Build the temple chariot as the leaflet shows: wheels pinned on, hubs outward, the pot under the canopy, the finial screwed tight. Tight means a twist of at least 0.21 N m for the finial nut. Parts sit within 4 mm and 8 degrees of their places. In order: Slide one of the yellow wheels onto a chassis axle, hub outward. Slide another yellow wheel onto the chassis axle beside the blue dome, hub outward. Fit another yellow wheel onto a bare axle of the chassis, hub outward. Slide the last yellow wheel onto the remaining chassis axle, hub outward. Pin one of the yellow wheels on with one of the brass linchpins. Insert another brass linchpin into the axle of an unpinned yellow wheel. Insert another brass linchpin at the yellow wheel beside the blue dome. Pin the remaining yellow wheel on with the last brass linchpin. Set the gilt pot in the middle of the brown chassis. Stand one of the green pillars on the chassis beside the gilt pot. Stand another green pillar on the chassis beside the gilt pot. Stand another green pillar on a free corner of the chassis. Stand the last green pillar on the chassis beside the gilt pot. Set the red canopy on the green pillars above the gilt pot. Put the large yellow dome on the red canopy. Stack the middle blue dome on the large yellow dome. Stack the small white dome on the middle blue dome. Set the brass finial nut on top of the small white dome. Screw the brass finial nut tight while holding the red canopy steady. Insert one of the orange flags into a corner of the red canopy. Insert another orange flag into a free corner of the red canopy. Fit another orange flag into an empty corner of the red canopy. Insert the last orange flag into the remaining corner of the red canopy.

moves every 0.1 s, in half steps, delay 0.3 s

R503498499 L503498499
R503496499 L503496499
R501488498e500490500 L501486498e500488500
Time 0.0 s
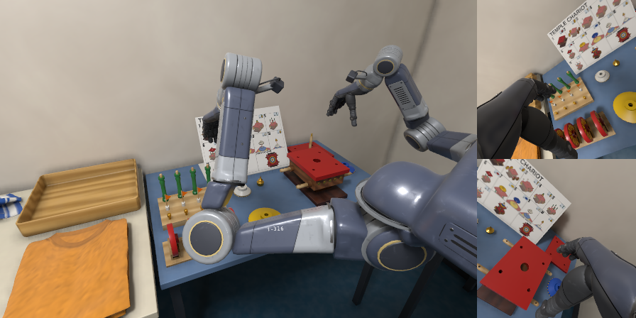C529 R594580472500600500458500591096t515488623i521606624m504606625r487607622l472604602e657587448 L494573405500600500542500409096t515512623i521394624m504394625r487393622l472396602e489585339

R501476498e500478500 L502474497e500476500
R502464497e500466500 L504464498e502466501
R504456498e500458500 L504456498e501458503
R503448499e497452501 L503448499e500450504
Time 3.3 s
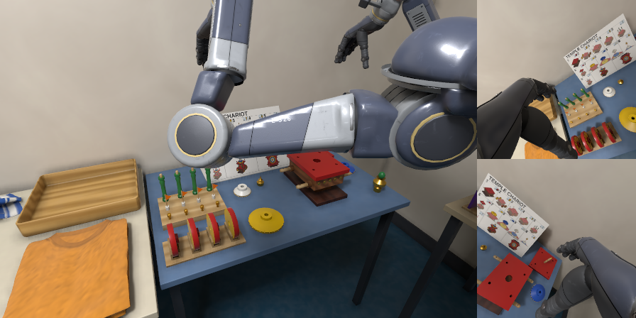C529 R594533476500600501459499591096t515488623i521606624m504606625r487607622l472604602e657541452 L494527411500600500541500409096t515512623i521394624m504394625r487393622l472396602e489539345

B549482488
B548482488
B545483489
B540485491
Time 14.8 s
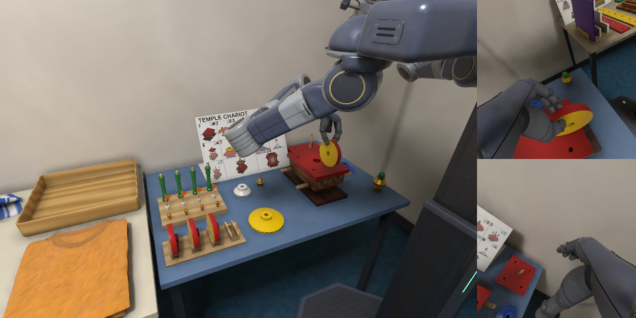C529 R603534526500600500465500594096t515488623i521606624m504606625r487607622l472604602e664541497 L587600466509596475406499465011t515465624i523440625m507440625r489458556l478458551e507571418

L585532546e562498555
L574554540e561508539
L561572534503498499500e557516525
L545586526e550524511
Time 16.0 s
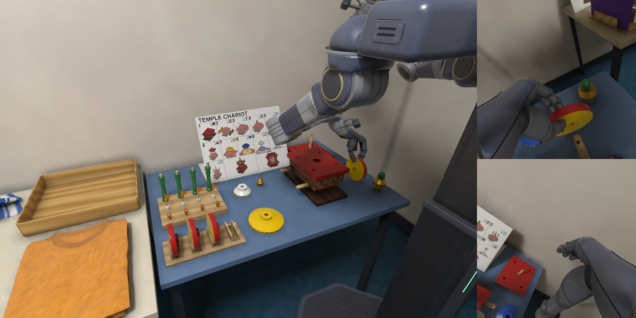C529 R603534526500600500465500594096t515488623i521606624m504606625r487607622l472604602e664541497 L624633485509596475407500464011t515465624i523440625m507440625r489458556l478458551e536577439

hold
hold
hold
hold
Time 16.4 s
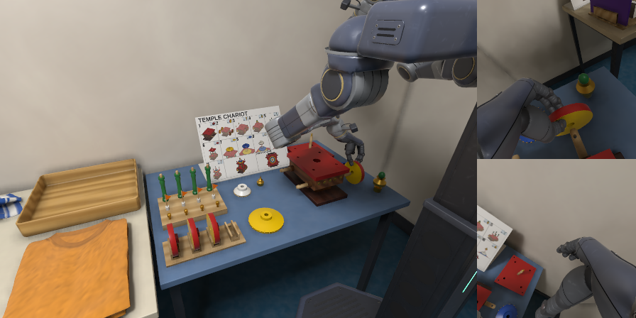C529 R603534526500600500465500594096t515488623i521606624m504606625r487607622l472604602e664541497 L622635485509597476407500464011t515465624i523440625m506440625r490457556l478458551e536578438

L497498496
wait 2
L495500496502502496500
L494500495503502495500
L487498494502502496500
L485498490501502498500
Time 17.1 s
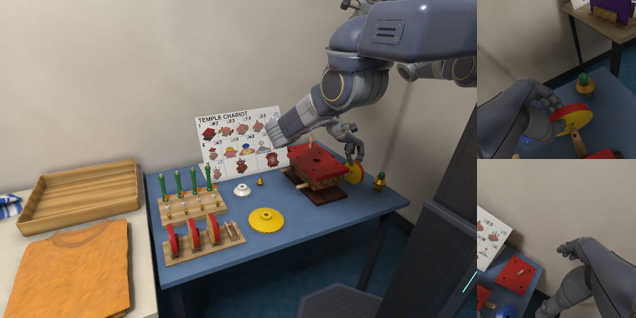C529 R603534526500600500465500594096t515488623i521606624m504606625r487607622l472604602e664541497 L622635485509597476407500464011t515465624i523440625m506440625r490457556l478458551e536578438

L483498489
L480500490
L478498489
L478498489
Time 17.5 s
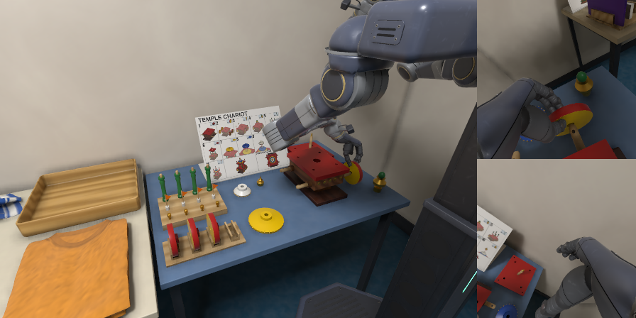C529 R603534526500600500465500594096t515488623i521606624m504606625r487607622l472604602e664541497 L620635484512597477406503466011t515465624i523440625m506440625r490457556l478458551e534579435

L486498493
hold
hold
hold
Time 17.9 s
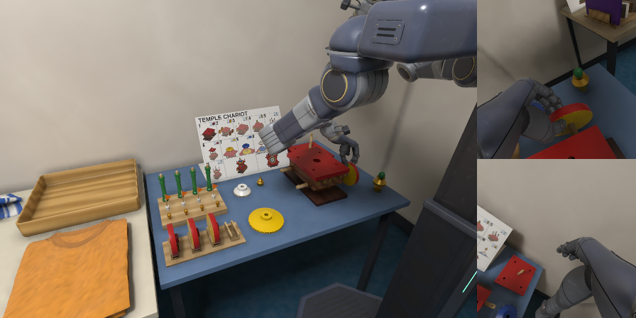C529 R603534526500600500465500594096t515488623i521606624m504606625r487607622l472604602e664541497 L615635482512597477406503466011t515465624i523440625m506440625r490457556l478458551e530581432

L501500498t501490497i499505499m500506498
Lt501500500i500501500m500501500
Lt500501500i500499500m500499500
L499498497t500502500i500497500m500497500
Lt500503500i500496500m500496500
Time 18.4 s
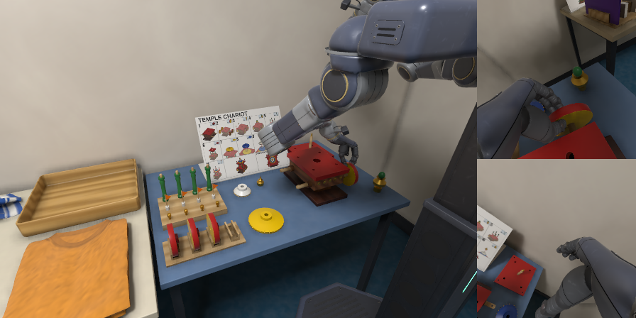C529 R603534526500600500465500594096t515488623i521606624m504606625r487607622l472604602e664541497 L615635482512597477406503466011t516466624i523439625m506440625r490457556l478458551e530581432

Lt499505500i500495500m500495500r500501502l500501501
Li500497500r500500504l501502505
Li500498500r500501504l500501503
Lt500503500m500499500r501503504l501501505
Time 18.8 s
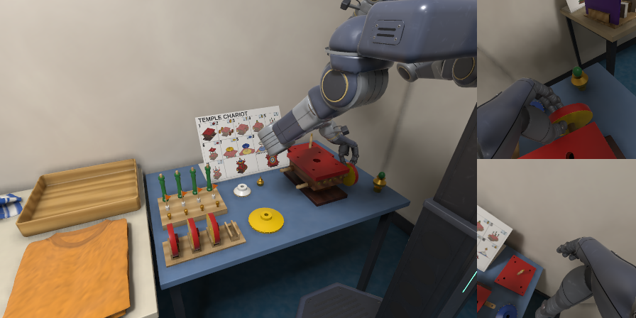C529 R603534526500600500465500594096t515488623i521606624m504606625r487607622l472604602e664541497 L615635482512597477406503466018t516469624i524436625m506436625r490457556l478458551e530581432

Lr500502504l501501504
L499488502499500502500t500503500r500502504
L498470508496500509500t500504501r500500502l500501502
L507464512495500515500r500500502l500500502
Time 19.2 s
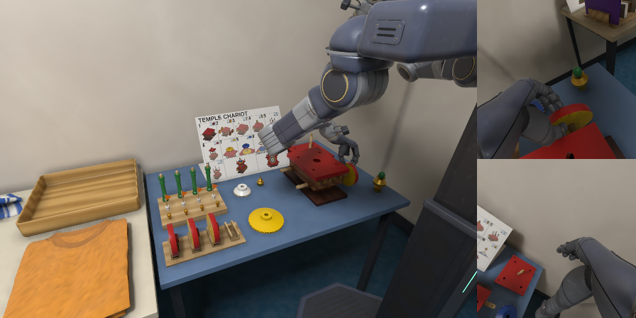C529 R603534526500600500465500594096t515488623i521606624m504606625r487607622l472604602e664541497 L615635482512597477406503466023t515472624i524433625m506433625r490460561l478460556e530581432

L522474515494502517500t500500501
L535488515493504519500t500499500e545458558
L542498514493506519500r500500501e560458556
L544510510493506519500
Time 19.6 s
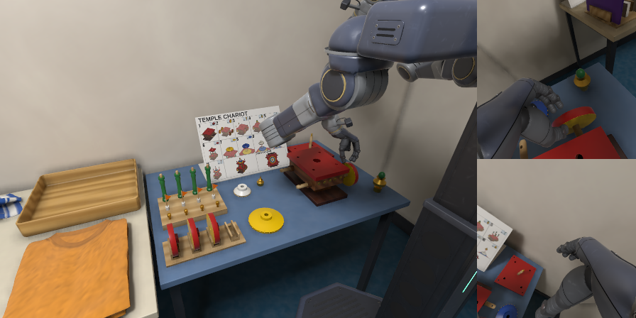C529 R603534526500600500465500594096t515488623i521606624m504606625r487607622l472604602e664541497 L615630484504596474406495466027t515475625i524433625m506433625r490460565l478461559e531576437

L539522506492506521500
L532536498493506519500
L520550490496506518500
L505550485497504516500
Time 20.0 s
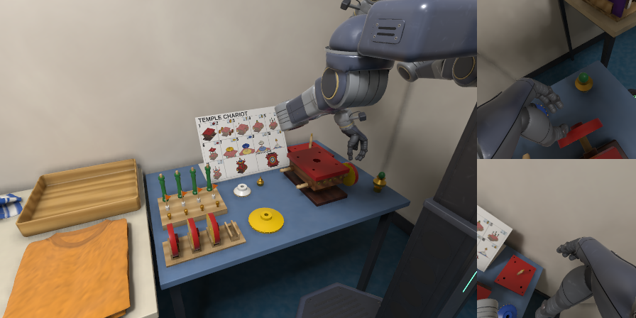C529 R603534526500600500465500594096t515488623i521606624m504606625r487607622l472604602e664540497 L624631487488594468407478471026t515474625i524433625m506433625r490460566l479461560e544568448

L490536484497502510500
L478520485500502504500
L472508484
L471500486500500500500
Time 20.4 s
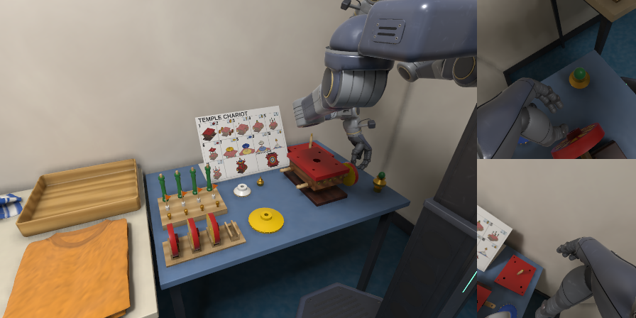C529 R604534526500600500465500594096t515488623i521606624m504606625r487607622l472604602e664541497 L627641485475590464409465476026t515474625i524433625m506433625r490460566l479461560e558567451

L477498489
L484498492
hold
hold
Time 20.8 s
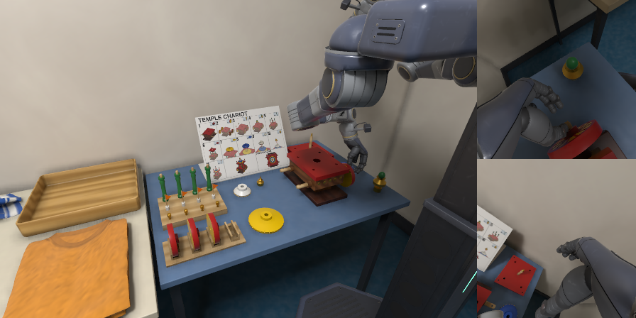C529 R603534526500600500465500594096t515488623i521606624m504606625r487607622l472604602e664540497 L621642483474590464410464476026t515474625i524433625m506433625r490460566l479461560e553569449

hold
hold
L508484506e507484512
L515464514
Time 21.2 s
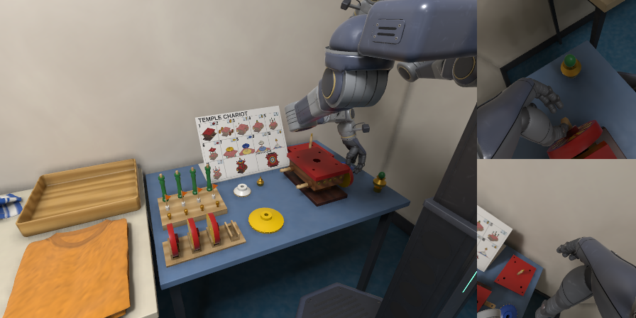C529 R604534526500600500465500594096t515488623i521606624m504606625r487607622l472604602e664541497 L620642482474590464410464476025t515473624i524433625m506433625r490460566l479461560e551570449

L515440519
L505426518
L475426501501500498500
L444436482502498496500
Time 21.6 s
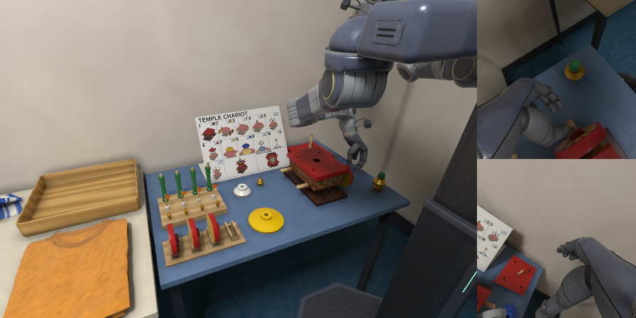C529 R603534526500600500465500594096t515488623i521606624m504606625r487607622l472604602e664541497 L622637485474590464410464476026t515474625i524433625m506433625r490460566l479461560e553567451

L424448465500498496500e407496477
L411460454501498494500e400502463
L408468451501498494500e401510447
L406478450501498494500e410516438
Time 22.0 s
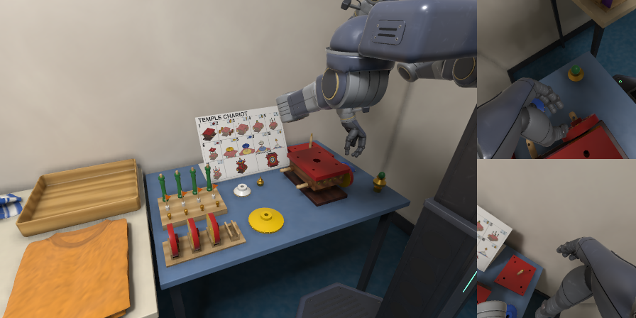C529 R604534526500600500465500594096t515488623i521606624m504606625r487607622l472604602e664541497 L615622484476591465409466475026t515474625i524433625m506433625r490460566l479461560e544563452

L406490450501500494500e417518428
L405498449501500494500e424518419
L403504448500498496500e432518411
L405506449501498494500e441516407
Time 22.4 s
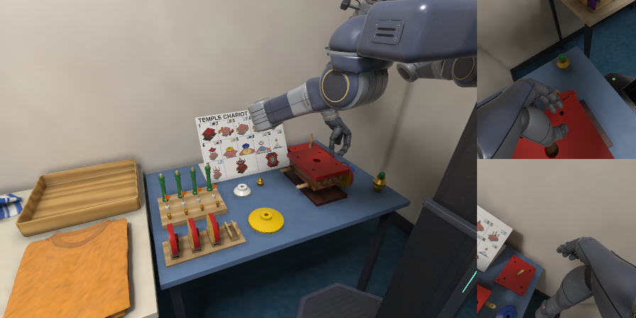C529 R603534526500600500465500594096t515488623i521606624m504606625r487607622l472604602e664541497 L597617475480592466408471473026t515474625i524433625m506433625r490460566l479461560e522565440

L405506449501500494500e449512404
L405506449501500494500e457508401
L405506449503498495500e466504401
L405506449502498496500e474500403
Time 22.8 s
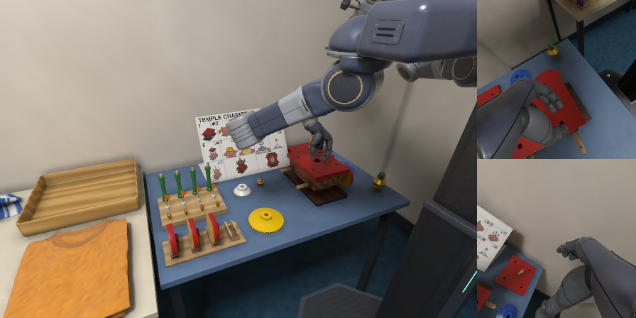C529 R603534526500600500465500594096t515488623i521606624m504606625r487607622l472604602e664541497 L577617465485594468407476472026t515474625i524433625m506433625r490460566l479461560e507569420

L406504450500498496500e482496409
L406504452501500494500e488492414
L404506451501500494500e493490419
L405506449501498494500e498488426
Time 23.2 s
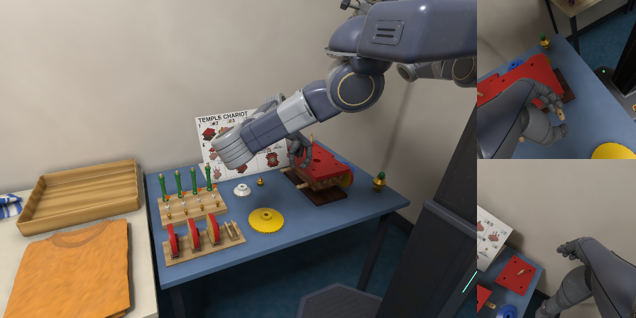C529 R603534526500600500465500594096t515488623i521606624m504606625r487607622l472604602e664541497 L555618454490595470407481470026t515474625i524433625m506433625r490460566l479461560e499570397

L406504450503498495500e501488434
L406504452503498495500e502486445
L406504452501498494500e501484456
L406504450500498496500e500482464
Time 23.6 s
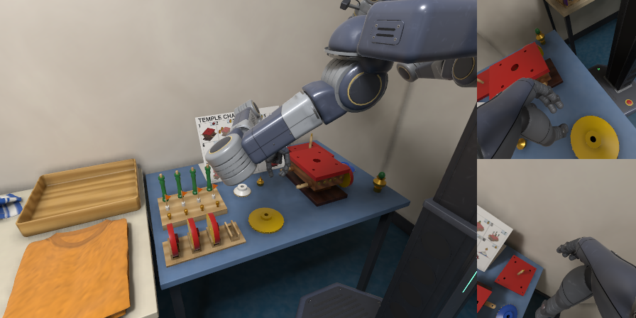C529 R603534526500600500465500594096t515488623i521606624m504606625r487607622l472604602e664541497 L532620442496596471406487469026t515474625i524433625m506433625r490460566l479461560e497568378

L406506450502500496500e501484471
L406504452503500495500e498484481
L406504450503498495500e494482490
L408504451503498495500e490482497
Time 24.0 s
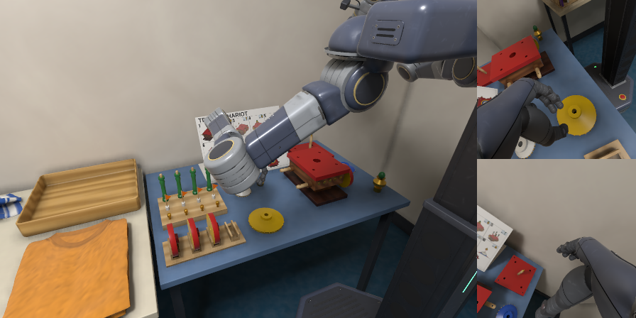C529 R603534526500600500465500594096t515488623i521606624m504606625r487607622l472604602e664541497 L511621431501596473406492467026t515474625i524433625m506433625r490460566l479461560e498565366

L410504452503498495500e488482507
L415504454500500496500e485482517
L433504463499500497500e486484520
L456502476501500498500e489488517
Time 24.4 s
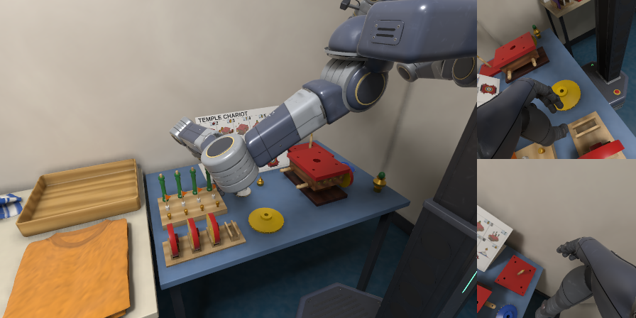C529 R603534526500600500465500594096t515488623i521606624m504606625r487607622l472604602e664541497 L490622421507597475406498466026t515474625i524433625m506433625r490460566l479461560e497561363

L479498488
hold
hold
hold
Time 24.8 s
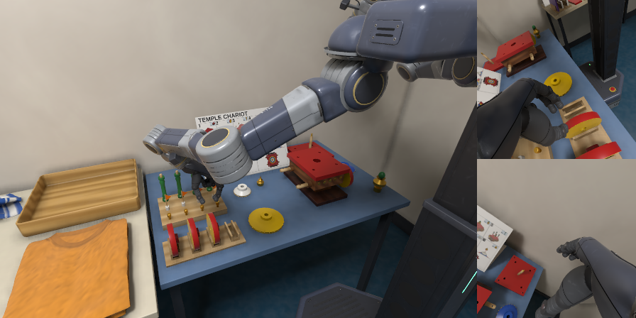C529 R603534526500600500465500594096t515488623i521606624m504606625r487607622l472604602e664541497 L476623414510597476406501465026t515474625i524433625m506433625r490460566l479461560e495558366

hold
hold
L504500500
hold
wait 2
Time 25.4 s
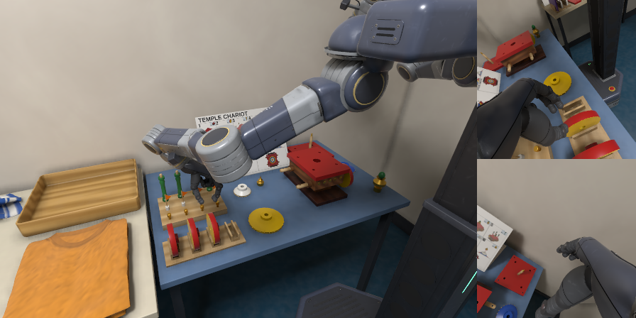C529 R603534526500600500465500594096t515488623i521606624m504606625r487607622l472604602e664541497 L476623414509597476406500465026t515474625i524433625m506433625r490460566l479461560e494558366

L505520494
L508542488500498500500
L509552486
L507550486
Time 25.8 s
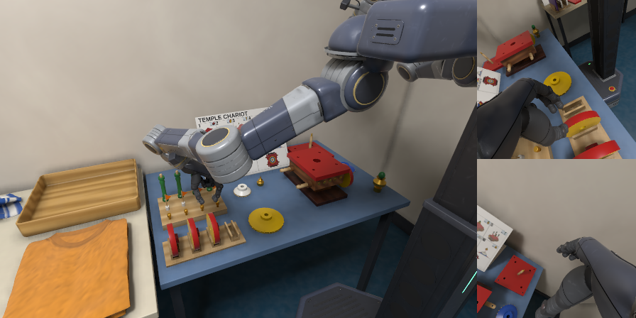C529 R603534526500600500465500594096t515488623i521606624m504606625r487607622l472604602e664541497 L477624414509597476406500465026t515474625i524433625m506433625r490460566l479461560e495558366

L505542489
L506530492
L504514495
L504504497
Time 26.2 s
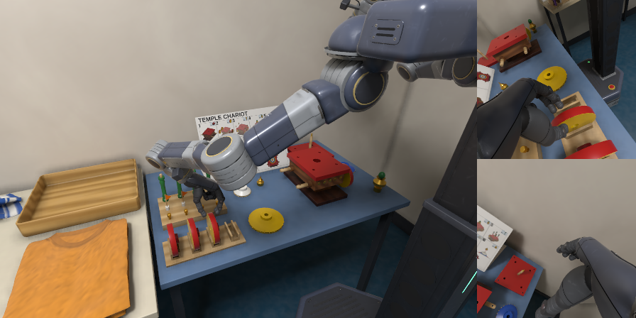C529 R603534526500600500465500594096t515488623i521606624m504606625r487607622l472604602e664541497 L478635411510597476407501464026t515474625i524433625m506433625r490460566l479461560e497563366

hold
hold
Lt500495500i500504500m500504500
Lt500494500i500505500m500505500
Li500505500m500505500
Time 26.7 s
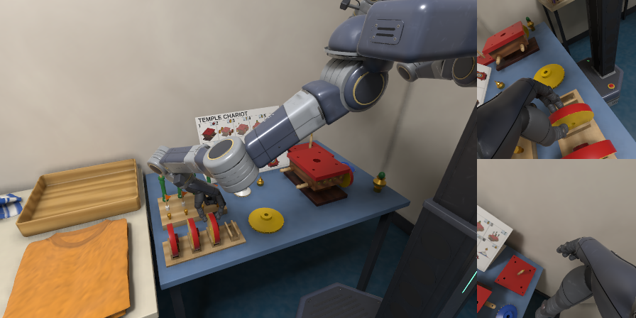C529 R603534526500600500465500594096t515488623i521606624m504606625r487607622l472604602e664541497 L478638410510597476406500465026t515474625i524433625m506433625r490460566l479461560e498565367

Lt500495500i500505500m500505500
Lt500495500i500505500m500505500
Lt500499500i500505500m500505500
Lt500494498i500502499m500502499l500500499
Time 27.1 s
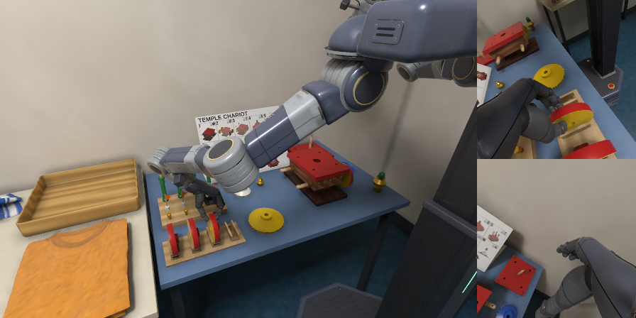C529 R603534526500600500465500594096t515488623i521606624m504606625r487607622l472604602e664541497 L478638410510597476407500465016t515469625i524438625m506438625r490460566l479461560e498565367

Lt501484495i499505498m499505497r500499498l500500498
Lt502475491i498508496m499508495r500500497l501500497
Lt503476491i498510496m499510495r500500497
Li498512496m499512495r500500497l501499497
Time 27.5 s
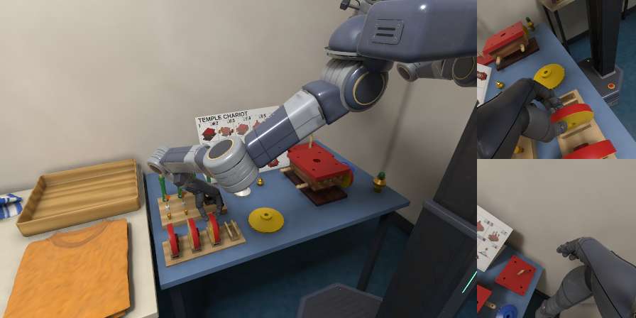C529 R603534526500600500465500594096t515488623i521606624m504606625r487607622l472604602e664541497 L478638410510597476406500465013t515468625i524441626m507440626r490460566l478461559e498565367

Lr500500497
L503494499r500500497l500500498
L501474498m500511495r500500497l500500498e495486491
L501452498e493476483
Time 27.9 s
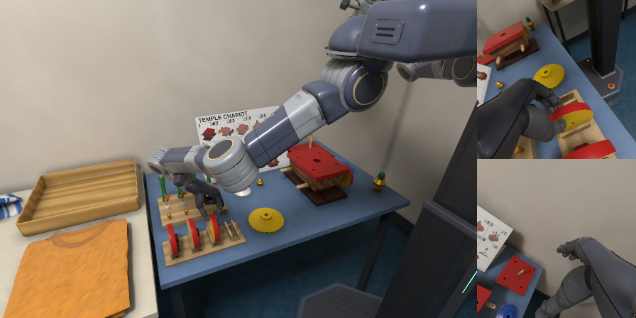C529 R603534526500600500465500594096t515488623i521606624m504606625r487607622l472604602e664541497 L478638410510597476407500465011t515466624i524440625m506440625r490460562l479460556e498565367

L504440500t502477491r500499497l500499498
L510436503502500501500
L532448520504500502500
L560464540505500503500r500499499l500499498e508502484
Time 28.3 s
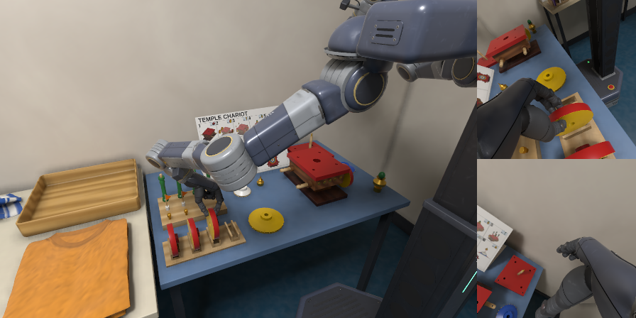C529 R603534526500600500465500594096t515488623i521606624m504606625r487607622l472604602e664541497 L478632410509597476406500465011t515466624i524441626m506441625r490460559l479460554e497562365

L577472553507500504500e510510489
L583474558508500502500e509514495
L585474559508500502500r499499499
L584474556508500502500
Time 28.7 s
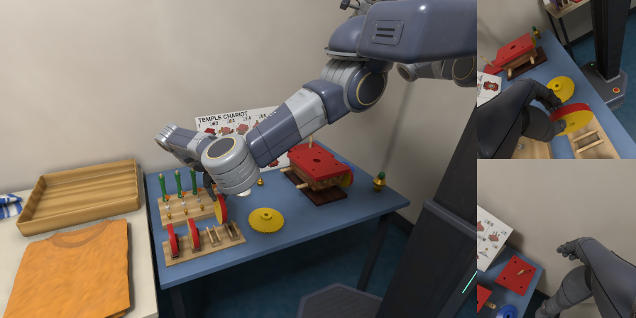C529 R603534526500600500465500594096t515488623i521606624m504606625r487607622l472604602e664541497 L487622417507597479406499465011t515466624i524441626m506441625r490459557l478459551e498560360

L584476556510500503500
L585476559510500503500e499514520
L585476559510500503500e496510527
L586474557510500503500e495510533
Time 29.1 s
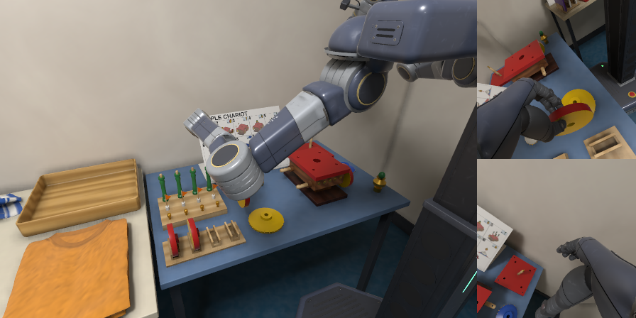C529 R603534526500600500465500594096t515488623i521606624m504606625r487607622l472604602e664541497 L505616430505599485406500465011t515466624i524441626m506441625r490458556l478458551e500564360

L585474559510498503500e493512541
L583476558508498502500e492512549
L584476556508500502500e493510556
L584476556510500503500e492506563
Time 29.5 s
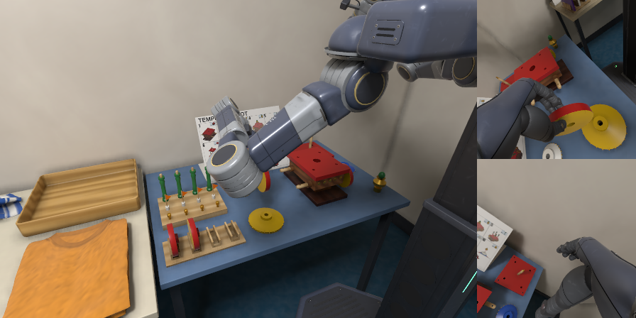C529 R603534526500600500465500594096t515488623i521606624m504606625r487607622l472604602e664541497 L523611443503600491406500465011t515466624i524441626m506441625r490458556l478458551e499567365

L585476559510500503500e493502570
L585476559510500503500e495500578
L586476557510500503500e498498581
L584478556510500503500
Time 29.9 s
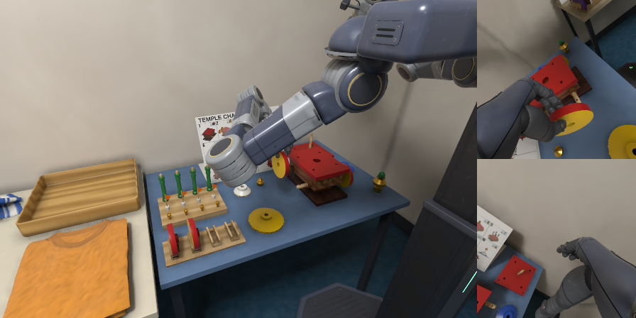C529 R603534526500600500465500594096t515488623i521606624m504606625r487607622l472604602e664541497 L539607455501600497406500465011t515466624i524441626m506441625r490458556l478458551e497568377

L583482558509500504500
L583488558511500505500
L585494559512500503500e523492589
L585498559510500503500e530490588
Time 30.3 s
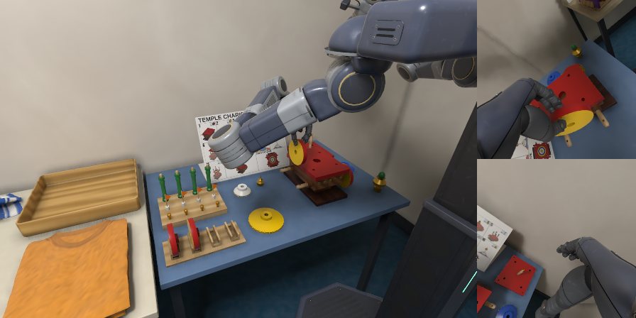C529 R603534526500600500465500594096t515488623i521606624m504606625r487607622l472604602e664541497 L560602470498600504406500465011t515466624i524441626m506441625r490458556l478458551e497568395

L585502559510498503500e538492585
L585502559510498503500e545492582
L584502561510500503500e552490581
L582504560512500503500e557490575
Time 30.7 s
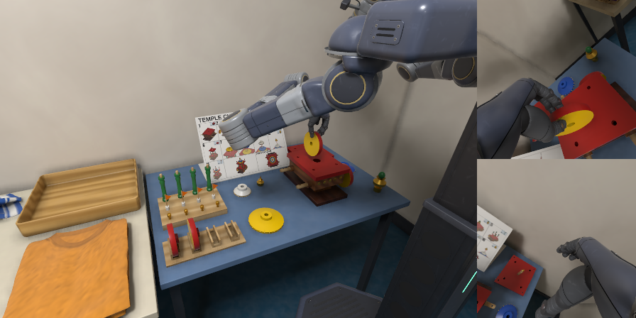C529 R603534526500600500465500594096t515488623i521606624m504606625r487607622l472604602e664540497 L576601482496599509406499465011t515466624i524441626m506441625r490458556l478458551e502566416

L580516559512500503500e562494566
L578530556510500503500e564498556
L568550548510500503500
L557568543508500502500
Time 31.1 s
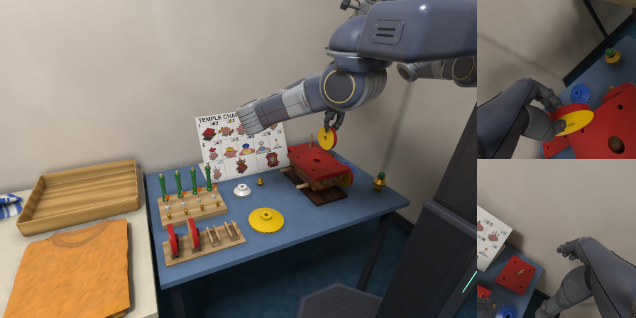C529 R603534526500600500465500594096t515488623i521606624m504606625r487607622l472604602e664541497 L597602498493598517406499465011t515466624i524441626m506441625r490458556l478458551e513564434

L544584533505500503500
L529592523505500503500
L510586512e527528495
L495574502e512524488
